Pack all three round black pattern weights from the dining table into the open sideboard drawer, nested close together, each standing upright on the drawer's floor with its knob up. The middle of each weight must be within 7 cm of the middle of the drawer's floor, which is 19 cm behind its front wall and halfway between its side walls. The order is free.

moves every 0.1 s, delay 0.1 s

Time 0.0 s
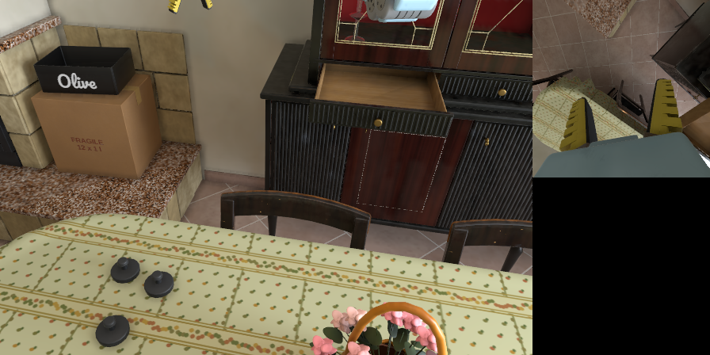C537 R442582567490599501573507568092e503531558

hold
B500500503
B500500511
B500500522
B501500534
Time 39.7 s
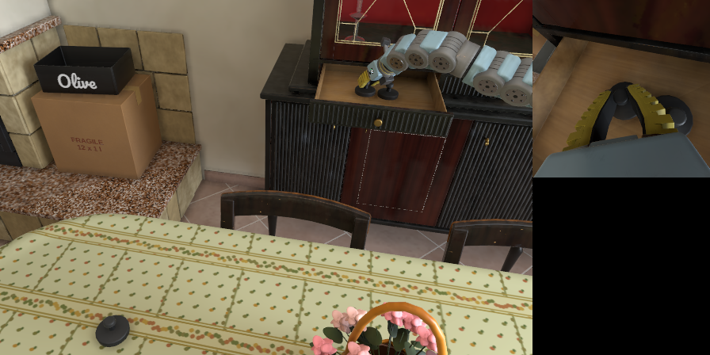C537 R586643574475571566594500535019e648602497

R499501499
hold
hold
R500499500
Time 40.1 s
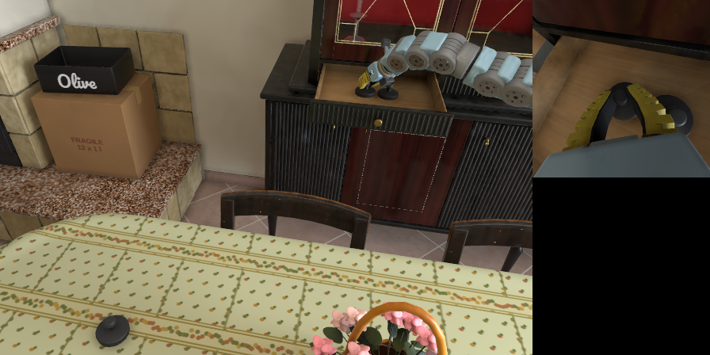C537 R586643574475571566594500535019e648602497

hold
R500499500
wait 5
R500500500500500500526
hold
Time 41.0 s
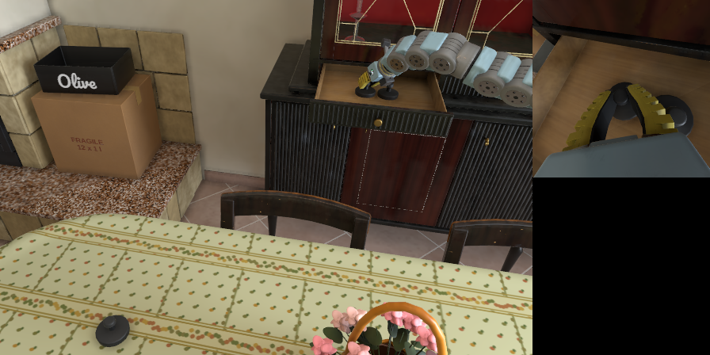C537 R586643574475571566594500535019e648602497

hold
hold
R500498499500500500512
R502490494
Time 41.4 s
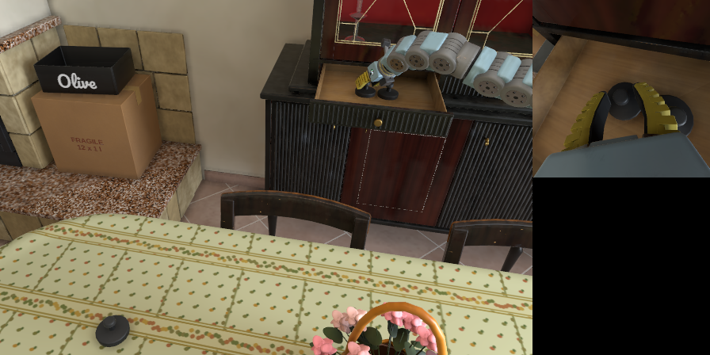C537 R586643574475571566594500535046e648602497

R503481488
R504471482
R501467475499499500500
R487472467499496500500
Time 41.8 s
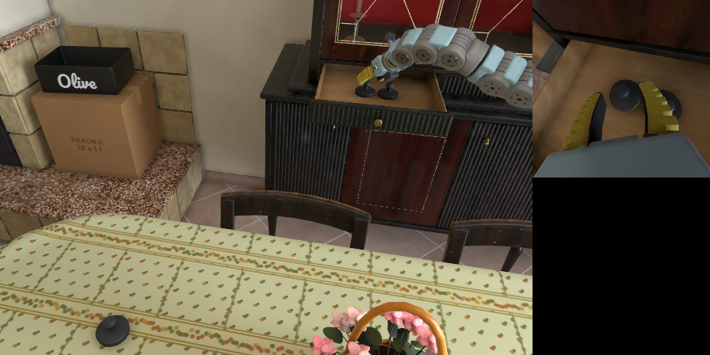C537 R587633567475570566593500536055e653601498

R472479460499494500500
R466485453499491500500
R468490449499489499500
R472494447499487499500
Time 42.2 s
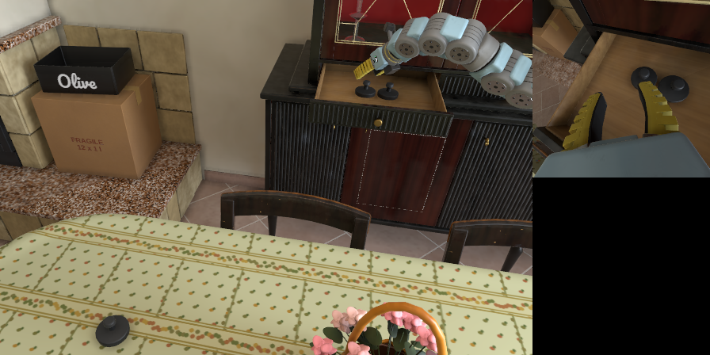C537 R576624549467571562589501546055e648598489

R474495445499486500500
R477498444500486500500
R479501442499486499500
R481504441499485499500
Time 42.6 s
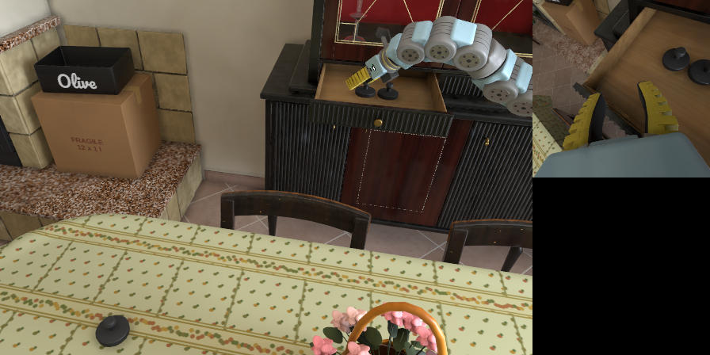C537 R566622524455571554577500563055e646600480

R483510443499485500500
R486516442499486500500
R487519443499486500500
R488525446499487499500
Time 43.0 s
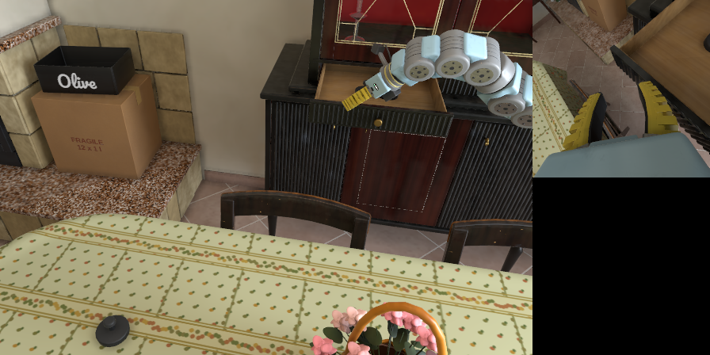C537 R559627498445572543562500578055e646606471

R491532449499488499500
R493537452500488500500
R495540456500489500500
R496542458499490500500
